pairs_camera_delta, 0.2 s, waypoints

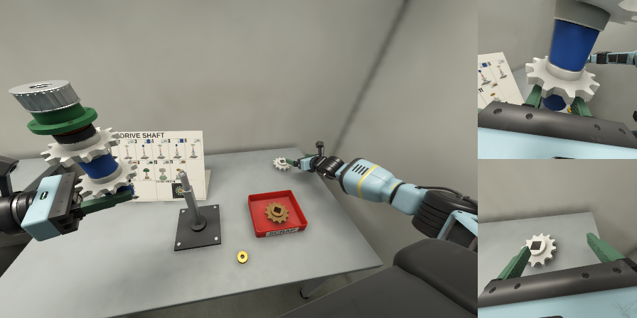R 303 -3 816, -28 -18 94, 94 -22 24, 110. L -241 59 334, 85 -20 49, 51 55 -66, 44. Base. Head -17 40. Camera 1334, 0 -77 -64

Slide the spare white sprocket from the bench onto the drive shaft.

R: position x=-20 y=-5 z=+5 rotation rx=+0.0 ry=-0.4 rz=-0.3 | L: position x=+0 y=-1 z=-1 rotation rx=+0.1 ry=+0.1 rz=-0.1 grip=-10 | base forward=+0 left=+0 turn_left=+0.0
